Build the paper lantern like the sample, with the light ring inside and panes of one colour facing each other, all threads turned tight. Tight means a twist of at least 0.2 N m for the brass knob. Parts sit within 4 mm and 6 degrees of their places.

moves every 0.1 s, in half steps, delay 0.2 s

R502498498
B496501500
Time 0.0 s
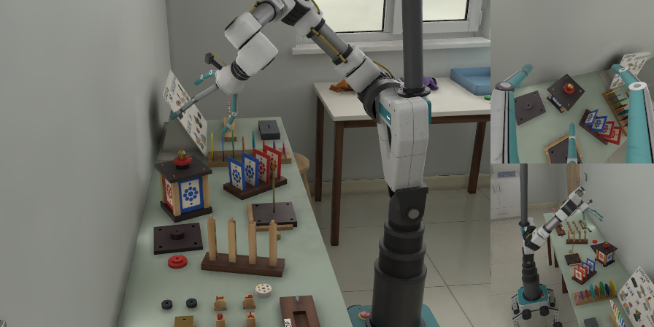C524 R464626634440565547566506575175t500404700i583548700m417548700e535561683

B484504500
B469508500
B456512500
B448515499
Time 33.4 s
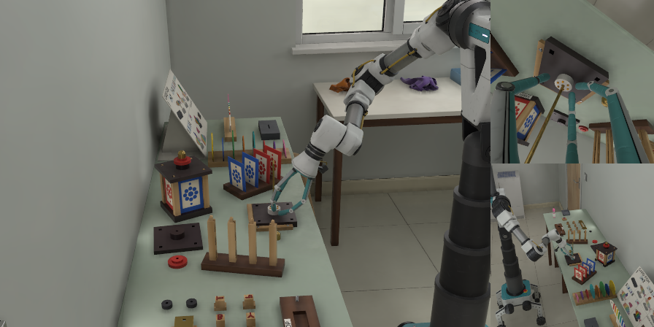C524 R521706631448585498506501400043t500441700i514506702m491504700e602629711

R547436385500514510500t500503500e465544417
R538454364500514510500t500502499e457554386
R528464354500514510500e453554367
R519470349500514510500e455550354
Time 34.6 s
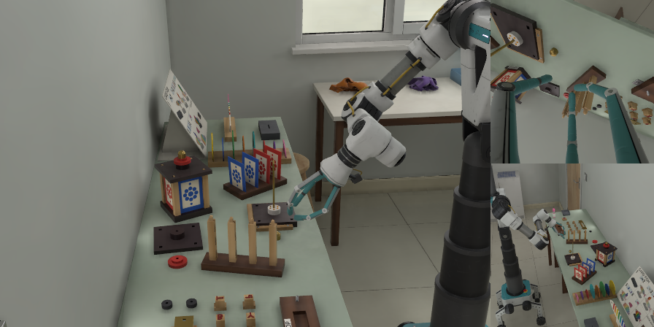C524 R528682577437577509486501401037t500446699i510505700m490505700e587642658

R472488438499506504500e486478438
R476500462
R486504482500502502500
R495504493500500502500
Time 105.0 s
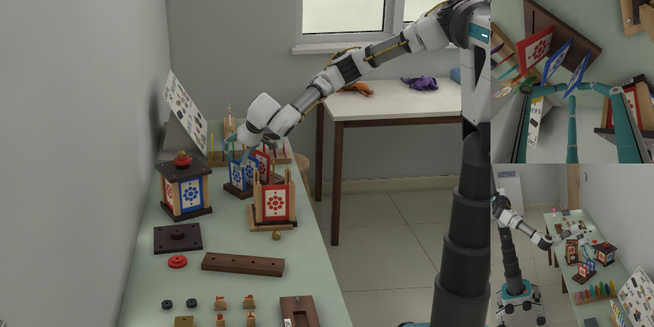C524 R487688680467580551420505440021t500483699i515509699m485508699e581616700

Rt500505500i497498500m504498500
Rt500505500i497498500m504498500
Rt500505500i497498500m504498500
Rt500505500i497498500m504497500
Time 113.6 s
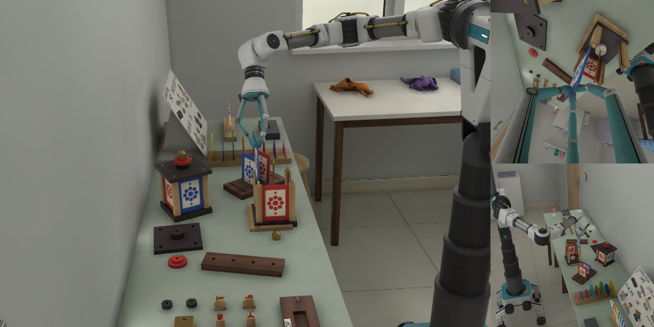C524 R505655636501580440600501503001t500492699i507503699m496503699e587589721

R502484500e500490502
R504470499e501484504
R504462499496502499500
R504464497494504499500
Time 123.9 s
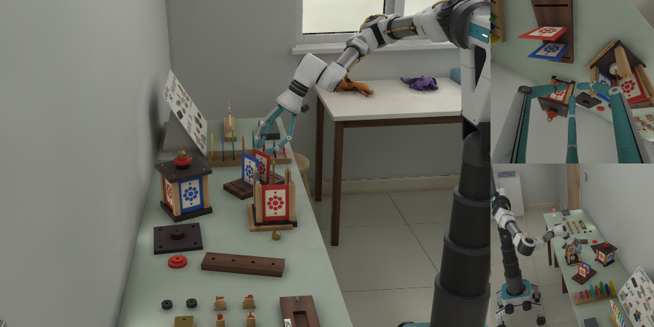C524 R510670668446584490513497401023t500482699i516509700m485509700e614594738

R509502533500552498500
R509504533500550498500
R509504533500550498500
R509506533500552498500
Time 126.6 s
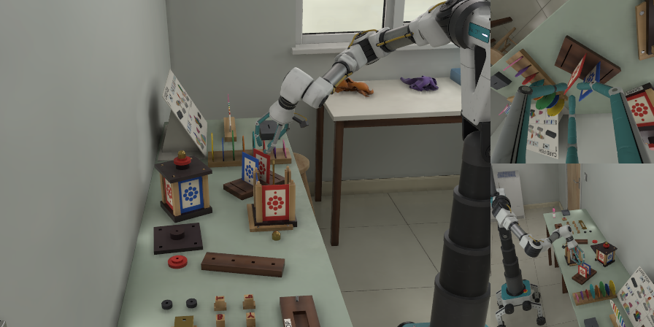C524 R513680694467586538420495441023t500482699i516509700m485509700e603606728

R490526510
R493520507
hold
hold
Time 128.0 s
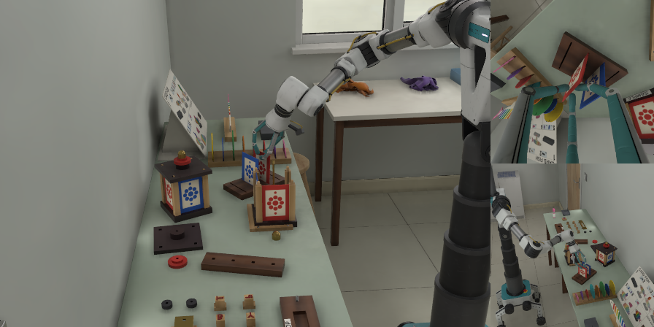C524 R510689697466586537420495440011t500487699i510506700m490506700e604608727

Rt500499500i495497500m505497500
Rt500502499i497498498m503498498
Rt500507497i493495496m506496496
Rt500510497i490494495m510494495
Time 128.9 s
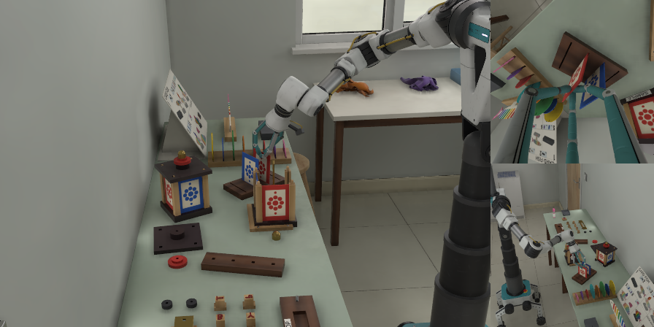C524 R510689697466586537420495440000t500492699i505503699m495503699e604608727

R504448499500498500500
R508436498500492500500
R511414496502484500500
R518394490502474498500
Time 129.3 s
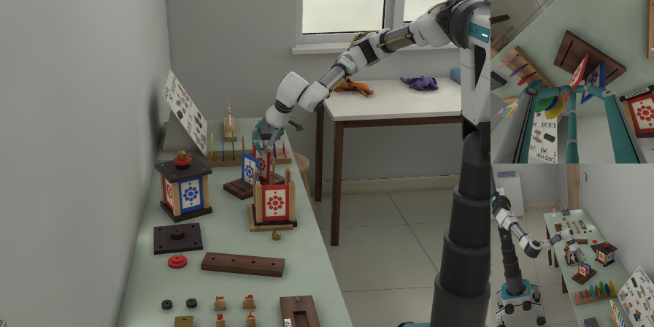C524 R510684697466587537420495440000t500492699i505503699m495503699e604606728

R531382480502464498500
R540380468502458498500e537432544
R550392452502454498500e538440539
R551406437502452498500
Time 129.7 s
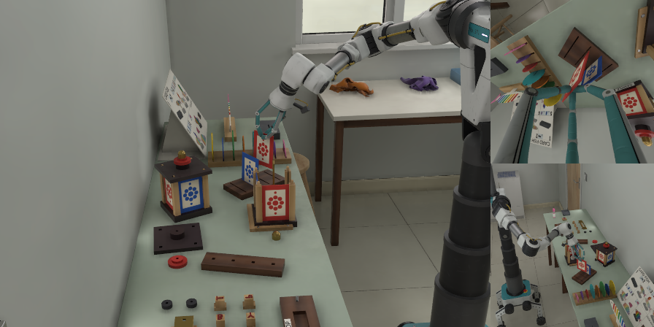C524 R512669696462587532430495429000t500492699i505503699m495503699e607600732

R548424421502452498500
R541434410504452499500
R531446398504452499500
R521454390502450500500
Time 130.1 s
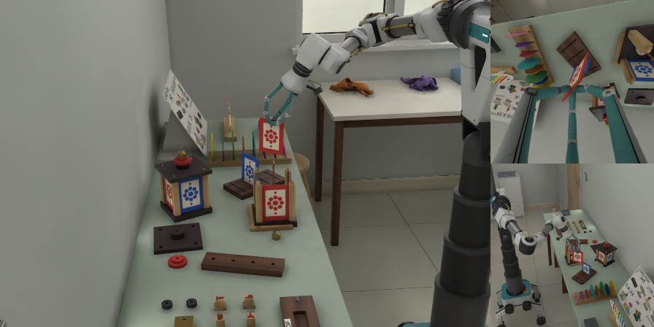C524 R518656687456587524447497415000t500492699i505503699m495503699e611592737

R508464384502450498500
R499470382502450498500
R488480388502454500500
R484490399502458500500e455508470
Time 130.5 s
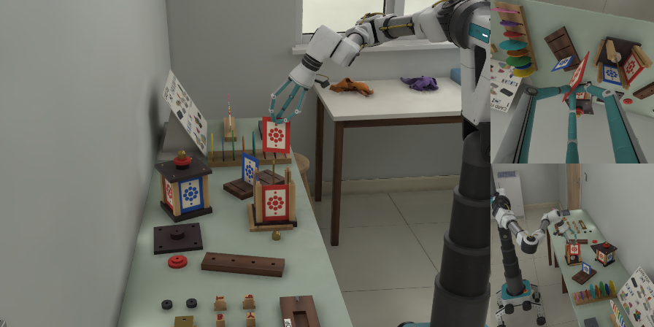C524 R522648670452587513471498404000t500492699i505503699m495503699e608592736

R482504418502464500500
R484512438502470500500
R490518457500478500500
R495518474500484502500
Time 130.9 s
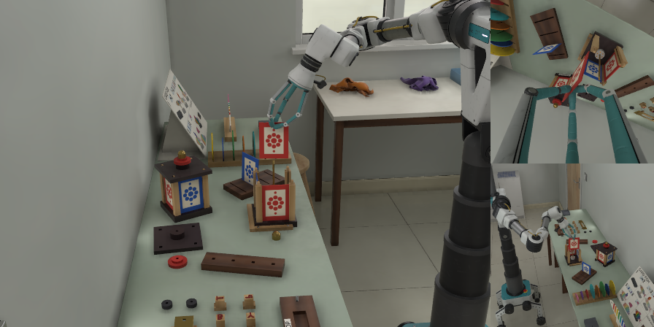C524 R519647653450587502497500400000t500492699i505503699m495503699e600594730

R500514488
R501506494
R502502498500498500500
hold
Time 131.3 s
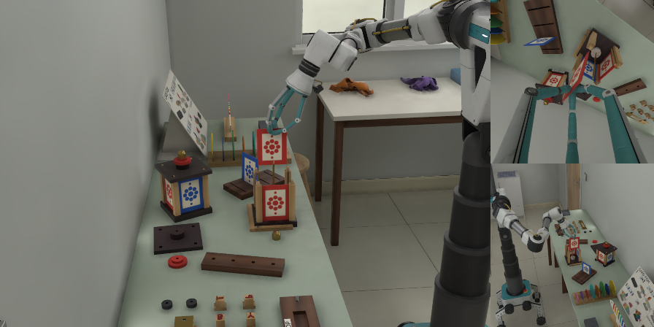C524 R517650648450587497505500400000t500492699i505503699m495503699e598595729

hold
Ri490495496m510495496
hold
Ri491494496m509494496
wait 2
R501502496502502500500
R501508496
R501512494502504500500
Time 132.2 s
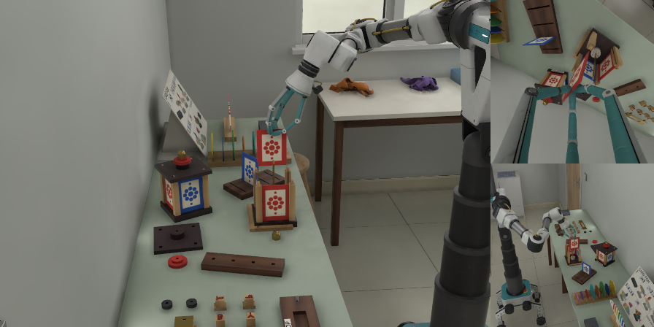C524 R517650648450587497506500400000t500492699i505503699m496504699e599596729

R501516496502502500500
R504516497
R504514499
hold
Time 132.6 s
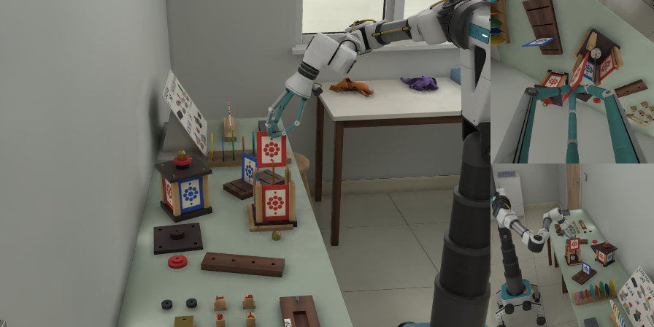C524 R517651648451587498505501400000t500492699i505503699m496504699e598597728

R502502498
hold
hold
hold
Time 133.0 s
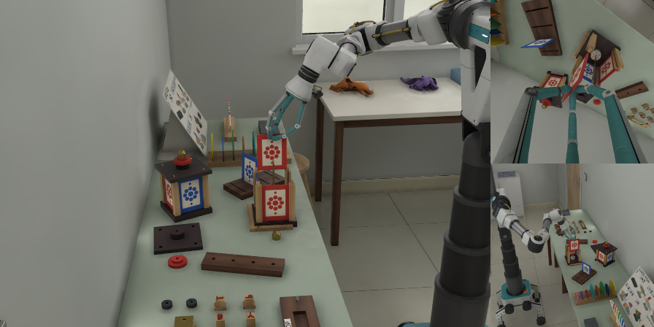C524 R517654648451587499504501400000t500492699i505503699m496504699e598598728

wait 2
R502498498
R502500500
R502502500
R502506500
R502508498
R502508498
hold
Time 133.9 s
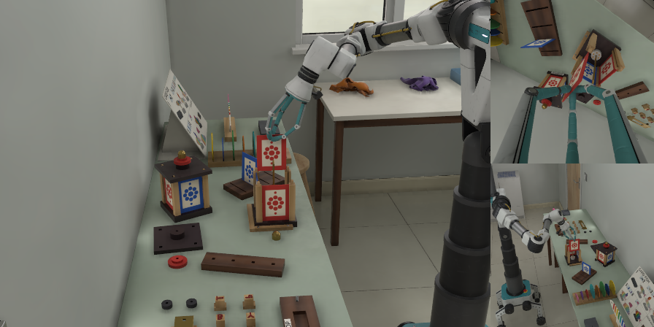C524 R517655648451587499504501400000t500492699i505503699m496504699e598598728

R504502497
hold
hold
hold
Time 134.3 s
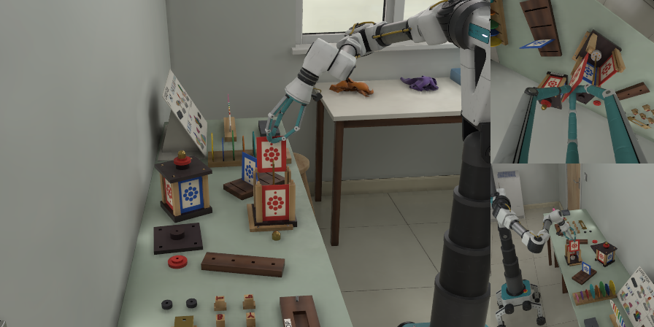C524 R517656648451587499504501400000t500492699i505503699m496504699e598598727

R502514498
R502534498
R502558498
R504572497
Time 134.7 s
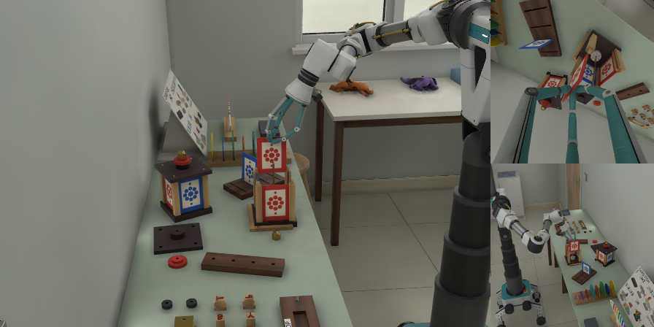C524 R517657648451587499504501400000t500492699i505503699m496504699e598599727

R504582497
R504586497
R504584497
R504580497
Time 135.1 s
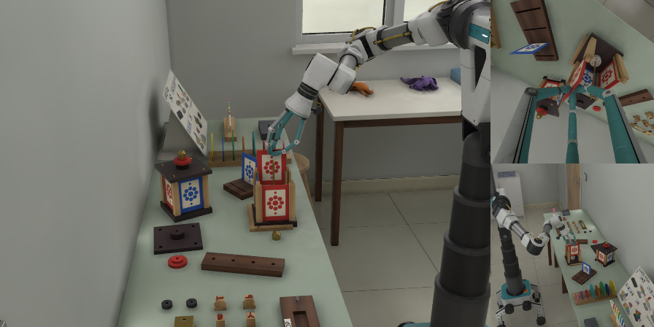C524 R517667648451587499504501400000t500492699i505503699m496504699e600603727

R502566500e509518496
R504550499
R502536500
R504526497
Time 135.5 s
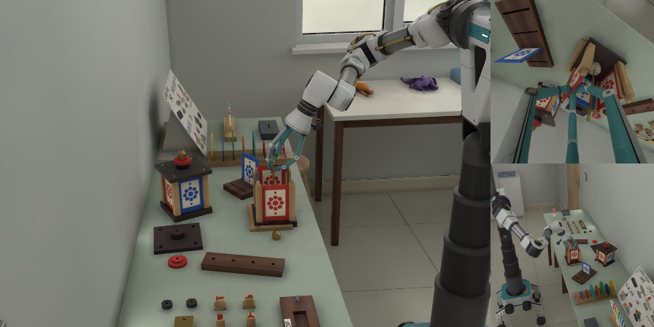C524 R517681648451587499504501400000t500492699i505503699m496504699e601608725

hold
hold
hold
hold
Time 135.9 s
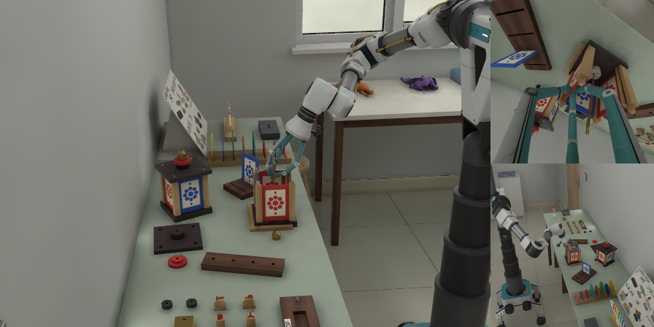C524 R517685648451587499504501400000t500492699i505503699m496504699e602609725

Rt500506498i493495497m506496497
Rt500502499i498498499m502498499
Rt500499500i501500500m499500500
Rt500499500i501501500m499501500
Rt500498500i502501500m498501500
Rt500498500i502501500m498501500
Rt500495500i506503500m494503500
R502498498t500493500i509504500m492504500
hold
Rm496502500
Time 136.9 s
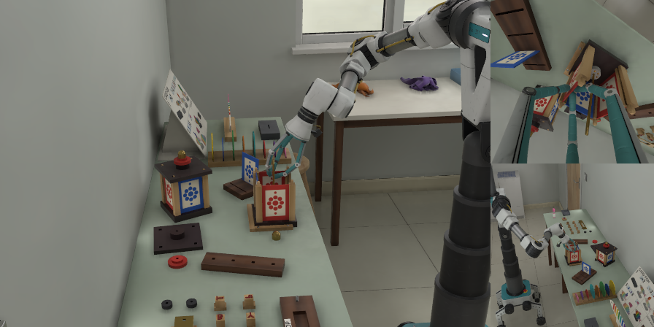C524 R517685648451587499504501400009t500487699i508506699m491506699e602610725

hold
hold
R512482500
R520464500500502500500
R529438502500506502500
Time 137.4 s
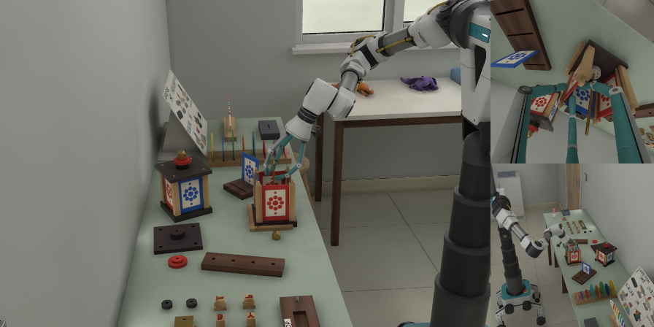C524 R517685648451587499504501400023t500482699i516509699m485509699e602610725

R532426508500514502500
R518430521499526504500
R503444534499538504500
R487464545499546506500
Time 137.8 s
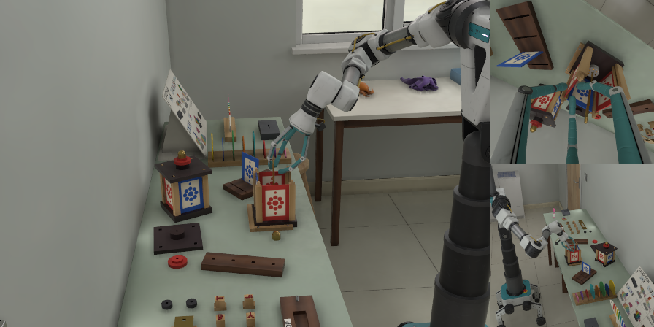C524 R520678649450587500502501400023t500482699i516509699m485509699e603607726

R478478553499550506500
R472490556500552508500
R469496559500552508500
R465500562500552508500
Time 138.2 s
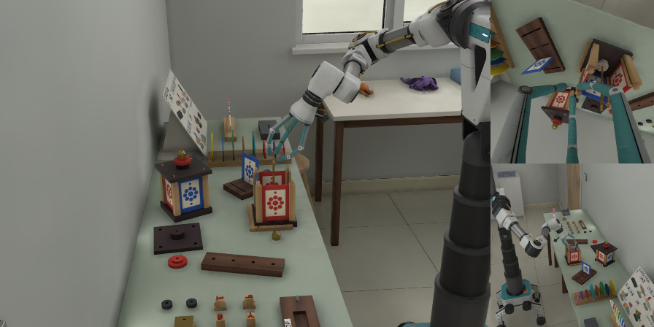C524 R519671656449585510480500402023t500482699i516509699m484509699e602607727

R465504562500552508500e487508488
R463508562502552508500e485510485
R463514562502552508500e482512481
R463518560504550507500
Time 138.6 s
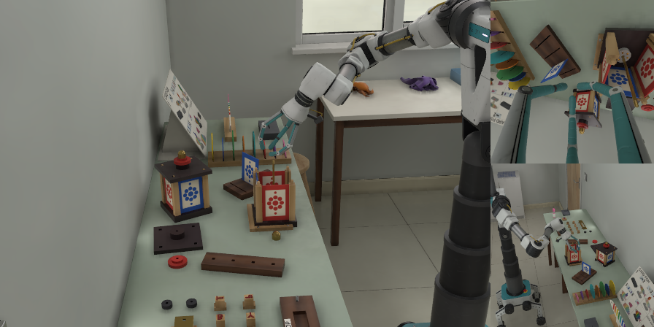C524 R514671667450584524454498411023t500482699i516509699m484509699e601609725

R464522556504546507500
R469526549504540507500
R473528540503534506500
R481526530503526506500
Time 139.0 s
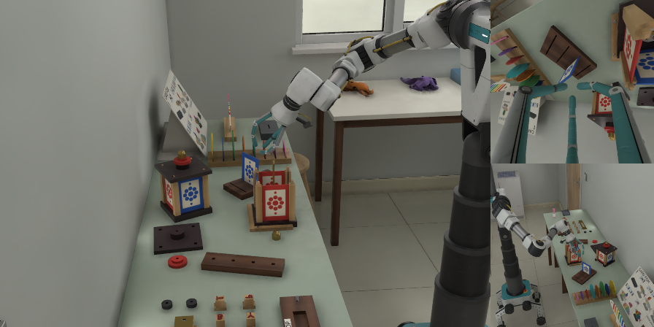C524 R509673676455582536434497425023t500482699i516509699m484509699e597611721

R487520519501518504500
R494514509
hold
hold
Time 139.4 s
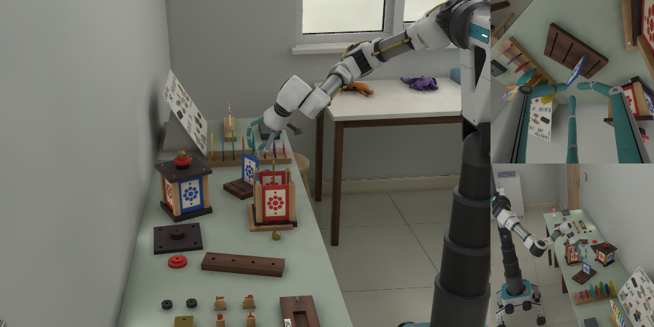C524 R505678684460580545421496439023t500482699i516509699m484509699e595614717

hold
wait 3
R497506505
R492516510
R487526517
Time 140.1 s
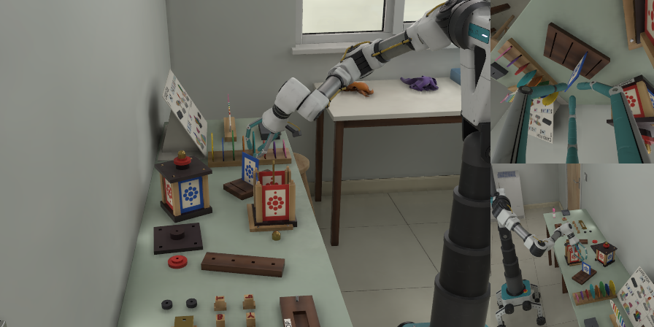C524 R504680684461580546420495440023t500482699i516509699m484509699e595614717

R483532520
R483532520
R487530517
R488524513
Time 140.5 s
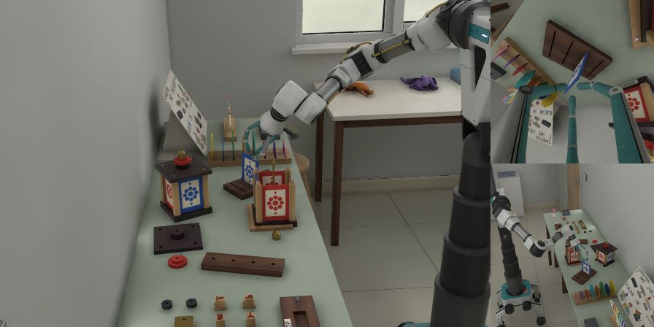C524 R502683687461580546420495440023t500482699i516509699m484509699e595615717

R492518510
hold
R498504502
hold
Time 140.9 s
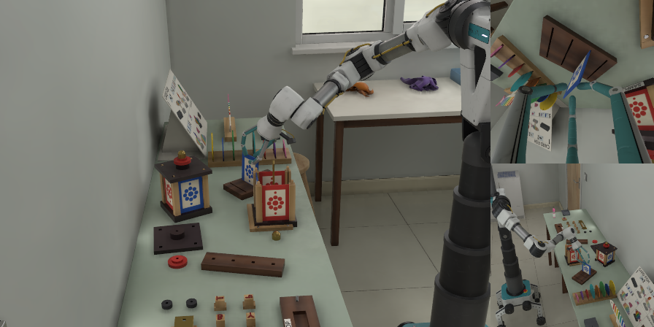C524 R500688689461580546420495440023t500482699i516509699m484509699e596616716

hold
hold
Rt500502500i498499500m501499500
Rt500504500i496498500m503498500
Rt500504500i496498500
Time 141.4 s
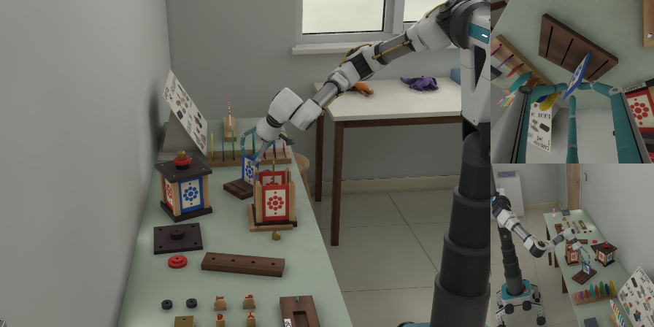C524 R500689690461580546420495440023t500482699i516509699m485509699e596616716

Rt500504500i496498500m503498500
Rt500504500i496498500m503498500
Rt500504500i496498500m503498500
Rt500504500i496498500m503498500
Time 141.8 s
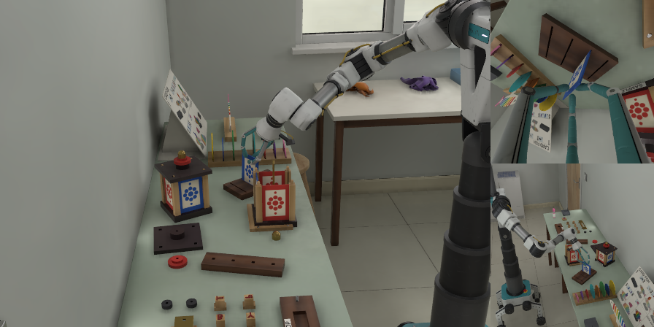C524 R500689690461580546420495440013t500487699i511506699m488507699e596616716

Rt500504500i496498500m503498500
Rt500505500i496497500m503498500
Rt500499500i500499500m504498500
Rm504497500
Rm504497500
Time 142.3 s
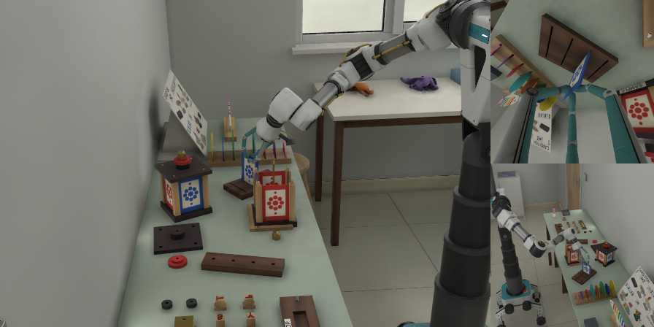C524 R500689690461580546420495440004t500492700i506505700m492505699e596616716

Rt500501500i499499500m501499500
Rt500506498i493496498m504497498
Rt500511496i488493495m509494495
Ri490494495
Rm510494496
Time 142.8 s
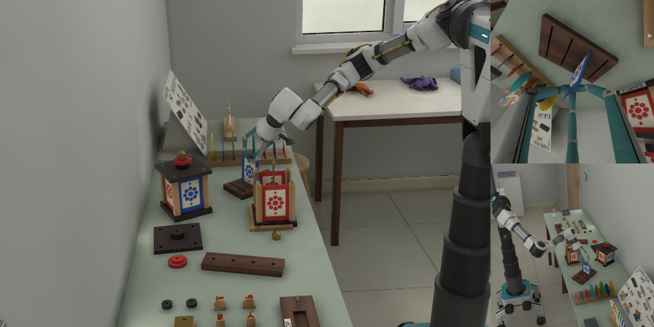C524 R500689690461580546420495440002t500490700i506504700m495503700e596616716

Ri490494496m509494496
hold
hold
R504480499
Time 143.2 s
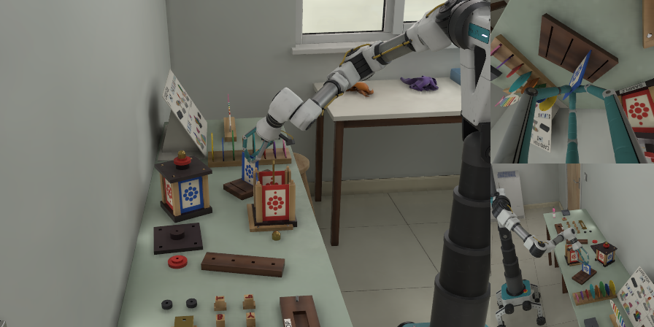C524 R500689690461580546420495440000t500492699i505503699m496503699e596616716

R504466499
R504452499500494500500
R506448499500486500500e509470527
R506442499500474500500e520460541
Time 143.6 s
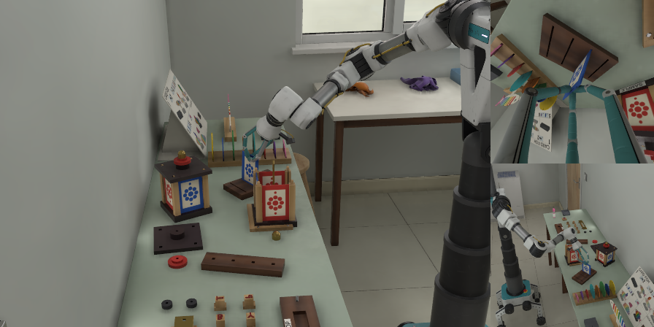C524 R500688690461580546420495440000t500492699i505503699m496503699e596616716

R510438498502462500500e530452551
R513432493502454500500
R514426489502450500500
R516422487500448500500
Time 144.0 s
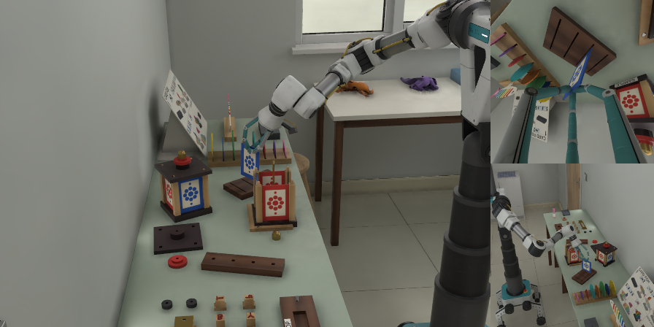C524 R500679690456580541427495432000t500492699i505503699m496503699e598611722

R519420482500448500500
R520418480500448500500
R522418475500448500500
R523418471502446500500
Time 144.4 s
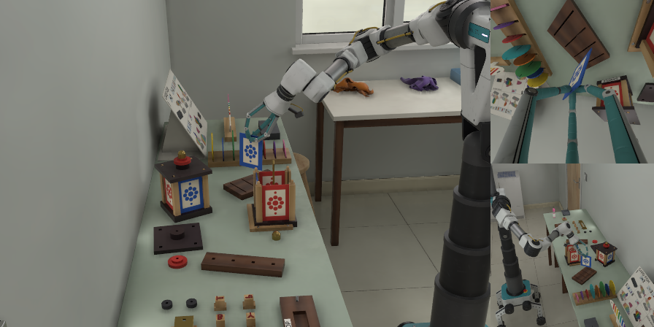C524 R501668687446580528448496415000t500492699i505503699m496503699e605602730

R524420469502446500500
R526420466502446500500
R528424464500448500500
R527428462500448500500
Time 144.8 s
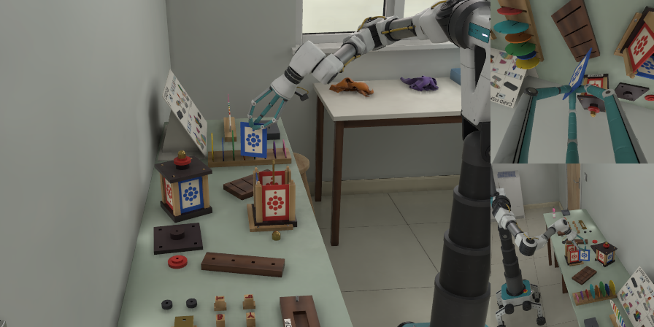C524 R504655682441580513474497403000t500492699i505503699m496503699e612594737

R529432460500448500500
R528436458500446500500
R528440458500446500500
R528446458502446500500
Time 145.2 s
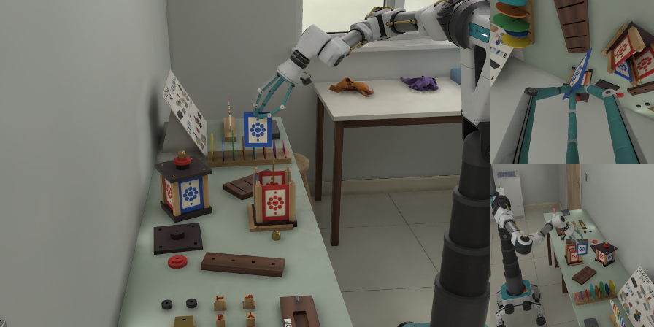C524 R508644676440580496502497400000t500492699i505503699m496503699e618587741

R528450456500448500500
R530456453500448500500
R530460453500448502500
R528466454500446502500
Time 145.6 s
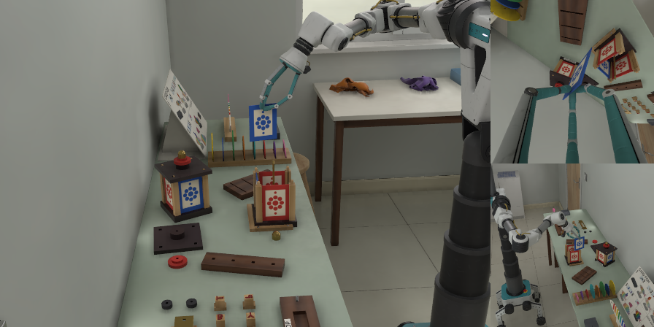C524 R512636669443580480531498405000t500492699i505503699m496503699e622581743

R528472454500446502500
R526480454500446500500
R526484454500446500500
R526490454500446500500
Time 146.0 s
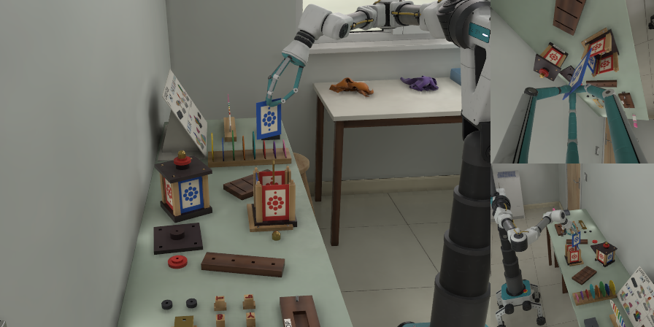C524 R517631661451579465556498417000t500492699i505503699m496503699e623579744

R526496454502446502500
R526502454500448502500e478498492
R524508455500448502500
R524516457500448502500
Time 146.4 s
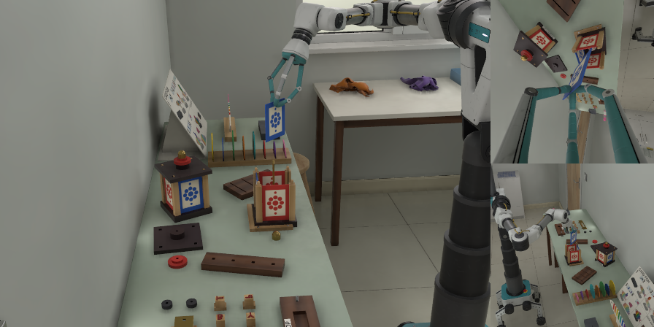C524 R521629654461580454575498434000t500492699i505503699m496503699e621579743

R522524457500446502500
R520534457500446502500
R519542460500446500500
R517550462500448500500
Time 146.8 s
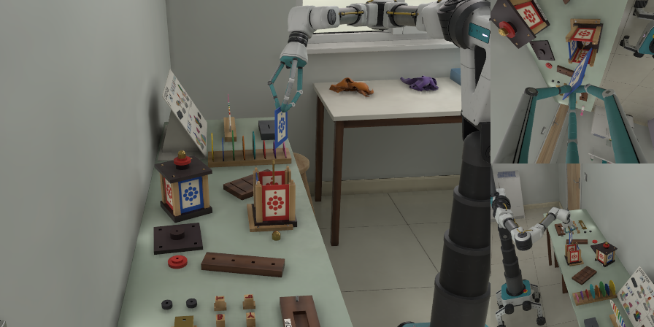C524 R525632646477579444592499461000t500492699i505503699m496503699e616580741

R516556466500452502500
R513560473500460502500
R510560480502466502500
R507552486502474502500
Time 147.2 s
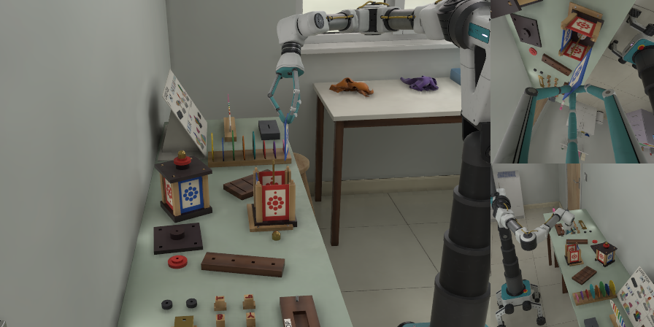C524 R529639640493579440599500488000t500492699i505503699m496503699e608584737

R504540491500482500500
R503526495500490500500
hold
hold
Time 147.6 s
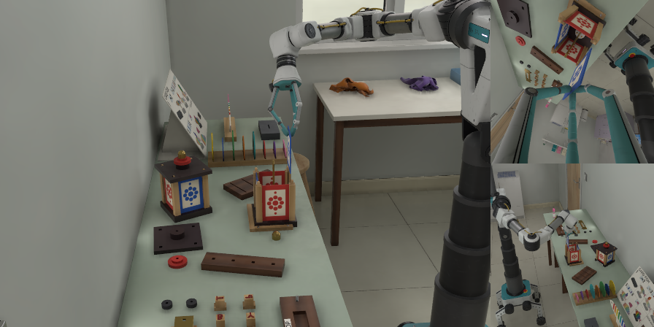C524 R530647638502580440600500503000t500492699i505503699m496503699e604588734

hold
hold
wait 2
R504502497
R504508499502498500500
